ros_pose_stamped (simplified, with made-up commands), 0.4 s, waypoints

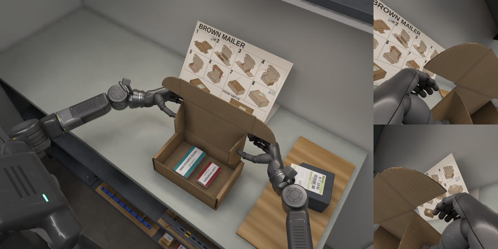R 571 -170 1049, 6 98 -19, 100 -4 8, 58, tips 14 9 124, 21 82 125, 4 82 126, -12 83 122, -27 85 109. L 590 74 1051, -9 -98 -19, -99 12 -10, 58, tips 15 -9 125, 21 -82 126, 4 -82 125, -13 -83 121, -28 -85 109. Base. Camera 15 -280 1832, 53 31 -79, 51 -86 1
right_pose: {position: {x: 0.5714, y: -0.1701, z: 1.0492}, orientation: {x: -0.539, y: -0.553, z: -0.480, w: 0.416}}
right_gripper: {position: 0.0581}
right_thumb: {thumb_x: 0.0143, thumb_y: 0.0091, thumb_z: 0.1243}
right_index: {index_x: 0.0211, index_y: 0.0820, index_z: 0.1255}
right_middle: {middle_x: 0.0036, middle_y: 0.0823, middle_z: 0.1256}
right_ring: {ring_x: -0.0122, ring_y: 0.0830, ring_z: 0.1219}
right_little: {little_x: -0.0272, little_y: 0.0849, little_z: 0.1090}
left_pose: {position: {x: 0.5896, y: 0.0737, z: 1.0509}, orientation: {x: 0.489, y: -0.599, z: 0.451, w: 0.447}}
left_gripper: {position: 0.0578}
left_thumb: {thumb_x: 0.0152, thumb_y: -0.0093, thumb_z: 0.1246}
left_index: {index_x: 0.0208, index_y: -0.0819, index_z: 0.1257}
left_middle: {middle_x: 0.0037, middle_y: -0.0823, middle_z: 0.1252}
left_ring: {ring_x: -0.0129, ring_y: -0.0831, ring_z: 0.1213}
left_little: {little_x: -0.0276, little_y: -0.0851, little_z: 0.1094}
base: {forward: 0.0000, left: 0.0000, turn_left: 0.000}

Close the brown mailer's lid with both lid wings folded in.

right_pose: {position: {x: 0.5619, y: -0.1499, z: 1.0505}, orientation: {x: -0.459, y: -0.632, z: -0.420, w: 0.461}}
right_gripper: {position: 0.0574}
right_thumb: {thumb_x: 0.0167, thumb_y: 0.0100, thumb_z: 0.1245}
right_index: {index_x: 0.0211, index_y: 0.0815, index_z: 0.1255}
right_middle: {middle_x: 0.0037, middle_y: 0.0818, middle_z: 0.1255}
right_ring: {ring_x: -0.0122, ring_y: 0.0822, ring_z: 0.1219}
left_pose: {position: {x: 0.5765, y: 0.0558, z: 1.0519}, orientation: {x: 0.408, y: -0.665, z: 0.385, w: 0.492}}
left_gripper: {position: 0.0571}
left_thumb: {thumb_x: 0.0153, thumb_y: -0.0107, thumb_z: 0.1245}
left_index: {index_x: 0.0208, index_y: -0.0821, index_z: 0.1257}
left_middle: {middle_x: 0.0037, middle_y: -0.0816, middle_z: 0.1250}
left_ring: {ring_x: -0.0128, ring_y: -0.0826, ring_z: 0.1214}
base: {forward: 0.0001, left: 0.0001, turn_left: 0.000}
